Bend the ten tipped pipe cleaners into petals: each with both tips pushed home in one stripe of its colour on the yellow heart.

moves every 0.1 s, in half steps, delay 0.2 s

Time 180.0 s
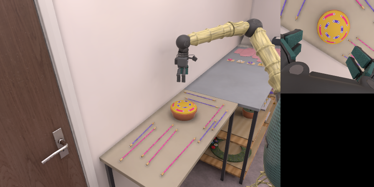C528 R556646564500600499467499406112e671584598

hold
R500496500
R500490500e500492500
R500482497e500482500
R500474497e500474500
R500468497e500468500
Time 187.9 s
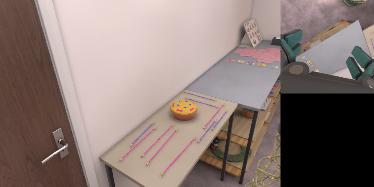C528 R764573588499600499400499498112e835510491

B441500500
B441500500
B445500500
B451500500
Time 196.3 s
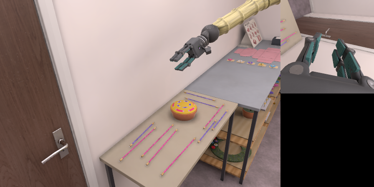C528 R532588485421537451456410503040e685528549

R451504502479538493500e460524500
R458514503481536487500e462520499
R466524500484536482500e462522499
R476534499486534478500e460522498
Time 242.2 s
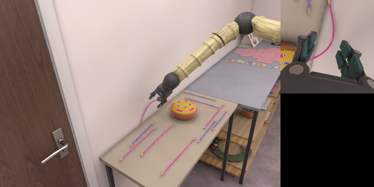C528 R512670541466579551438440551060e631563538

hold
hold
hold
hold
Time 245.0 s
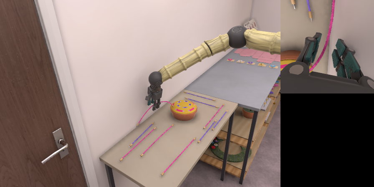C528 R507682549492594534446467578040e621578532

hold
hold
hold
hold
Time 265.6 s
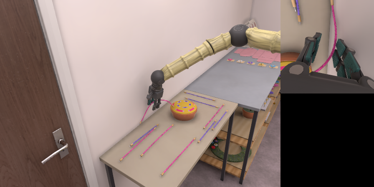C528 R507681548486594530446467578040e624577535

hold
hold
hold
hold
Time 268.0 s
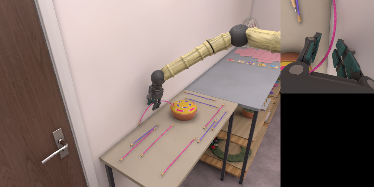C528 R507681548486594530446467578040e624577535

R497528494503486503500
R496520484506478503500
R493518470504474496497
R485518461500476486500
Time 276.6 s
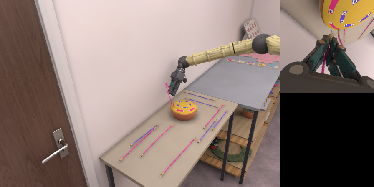C528 R539679573454569444531453417006e669600557

R494512492
R499504496
hold
hold
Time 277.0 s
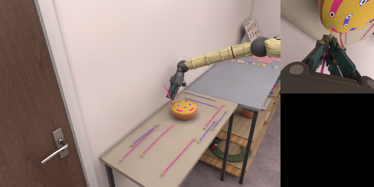C528 R538682571454569445531454417006e668602556

hold
R499502499
R499506499499500499500
R499506499
R499506499
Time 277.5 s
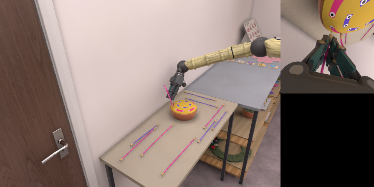C528 R538683571454569444531453417006e668602556

R501504499
R503504497
R504506496
R504508496
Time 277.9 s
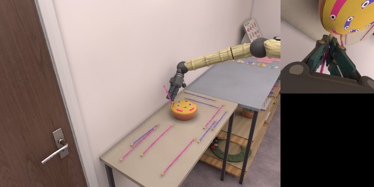C528 R538684570454569444530453417006e667603556

R504508496
R506510494
hold
hold
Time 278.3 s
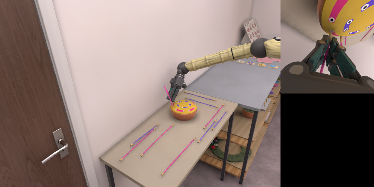C528 R539685570454569444530453417006e668604556

hold
R508512494
R511520491
R513524490
R514526489
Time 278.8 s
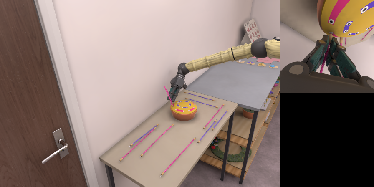C528 R539687569453569445531454417006e669604556

R511522491499498496500
hold
hold
R506510494
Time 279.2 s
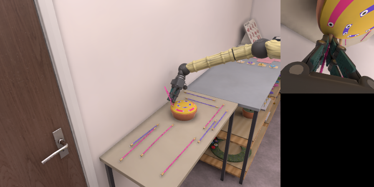C528 R540687569453568444531453417006e669605556

R500502497499498496519
R499498499
hold
R499496499501500499500
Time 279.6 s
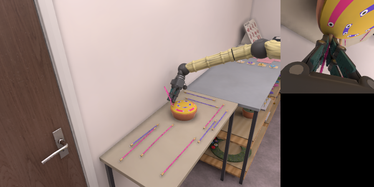C528 R540687569454568443531452418027e669605556

R500496500
R507484510
R516470518
R520458525501498501500
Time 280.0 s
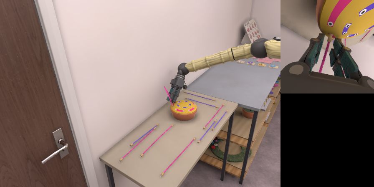C528 R540685570455569444530453417026e669603556

R523452528504496504500
R524446529510488507500
R523442528516480510513
R520446522521472515500
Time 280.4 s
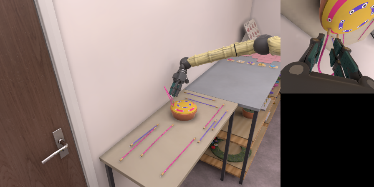C528 R545675577455570445535457417026e674598559

R517450520526466520512
R519454513531460522500
R521456507536454524500
R525462494534452522500
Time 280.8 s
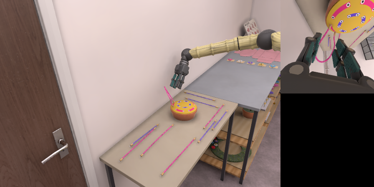C528 R550664581458575448560480423040e679591560

R528470483531454522500
R531474471530452521500
R536476463531448519500
R536476457533446521500
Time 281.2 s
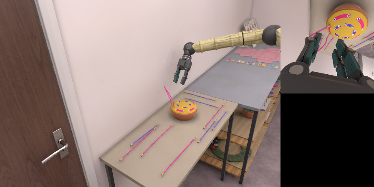C528 R556657578463581454585510449040e687586562

R538478456531446519500
R536478460528448517500e544492504
R535480461527450515500
R536482460526448514500
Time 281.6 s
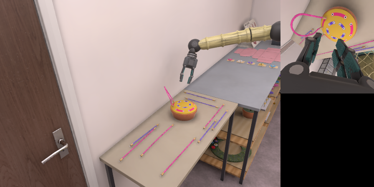C528 R564652569468586461595531492040e697583563

R536478460526444514500
R535482459524444512500
R533486460523446511500
R535498459524444510500
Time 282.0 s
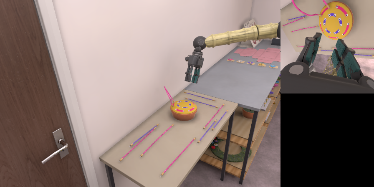C528 R572648560474591467585538537040e705580563

R536512460524442510500
R536524463521442510500e523510500
R535532461520444508500e517514500
R536538460520444505500e517512500
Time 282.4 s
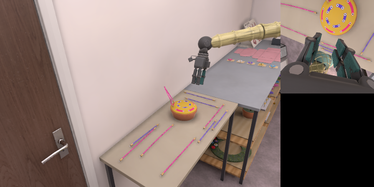C528 R580650551480594474556533576040e711580563

R536542460520440505500
R536544457518438504500
R536542457518438504500
R536540460517440503500
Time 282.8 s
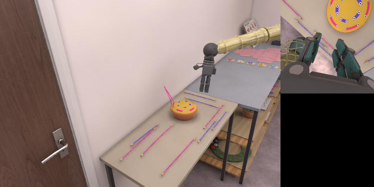C528 R588659542486597481514521597040e714582563

R535538461517442500500
R534540463516440498500e501512501
R532544461514438500500e501516499
R528544469513440498500e494512500
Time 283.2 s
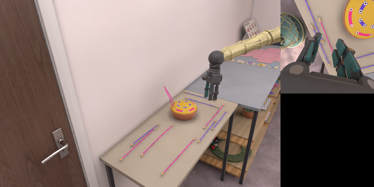C528 R597670533493599490463507592040e715584563

R520546477511446497500e483512500
R511560483510452496500
R504572490508460497500
R501570496506476497500
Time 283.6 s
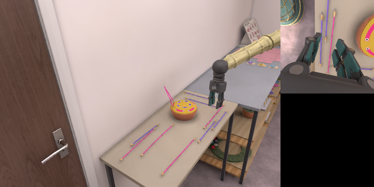C528 R601682528498600496429501570040e712587563

R501560499501488499500
R500546497
R499530499
R499514499501500501500
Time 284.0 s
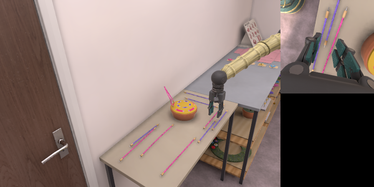C528 R601694528499600497423501564040e707591563

hold
hold
hold
R499514499501502499487e500512500
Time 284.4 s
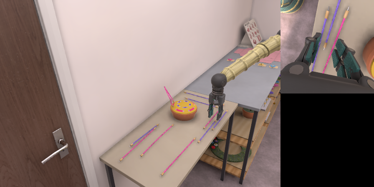C528 R601696527499600498423500564040e707592563

R499530499501502499473
R499540496
R499540496500502500500
R500534497
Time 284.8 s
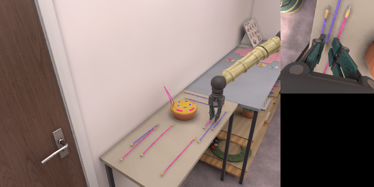C528 R601701527499600498424501564013e705595563

R499526499
R499518499
R501512499
R501508499
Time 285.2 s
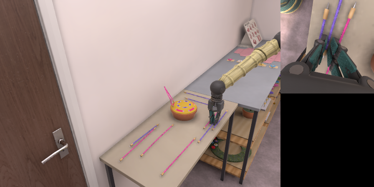C528 R600707527499600498424501565013e703597562

R501508499499500501494
R501508499499500501494
R501508499500500500494
hold
